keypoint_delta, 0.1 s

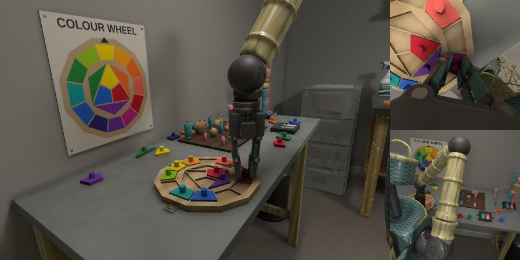R 117 257 533, 0 100 0, 100 0 -9, 22. Base. Camera 297, -1 27 96, 100 4 0

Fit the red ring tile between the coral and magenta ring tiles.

R500495500500500500500500500 B500500500
